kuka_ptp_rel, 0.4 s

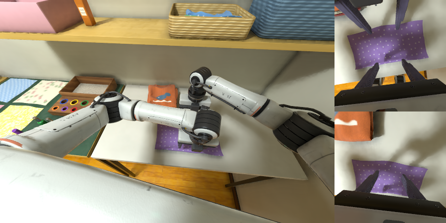R joints 70 8 -78 71 -107 95 54, 479 -18 862, -10 -1 -99, 13 -99 0, 84. L joints 62 6 -85 105 -125 101 101, 351 -38 861, 15 2 -99, 12 -99 -1, 84. Torso joints 398. Base. Head 14 52. Camera 143 18 1360, 60 15 -79, 24 -97 0

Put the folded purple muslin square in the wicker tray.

R: PTP_REL {A1 -1.40, A2 -2.10, A3 -1.36, A4 -4.95, A5 -1.31, A6 -2.84, A7 -3.32}
L: PTP_REL {A1 -1.87, A2 0.23, A3 -1.85, A4 -2.62, A5 -2.46, A6 -2.74, A7 -0.10}
